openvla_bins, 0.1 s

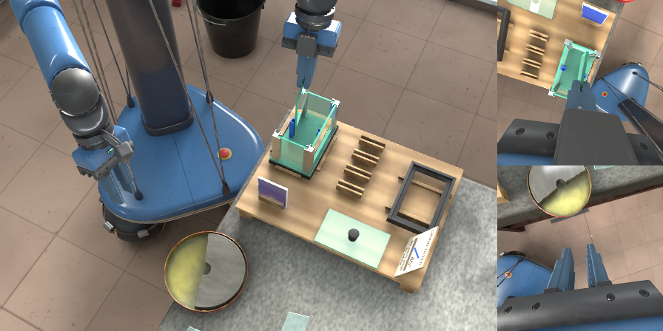R -237 49 1045, 20 76 62, -56 61 -57, 22. L 108 -165 1068, -5 73 68, -95 -25 19, 3. Base. Camera 1091, -3 -52 -85

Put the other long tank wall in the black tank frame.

128 128 128 128 128 128 60 122 128 128 129 133 136 0 128 128 128
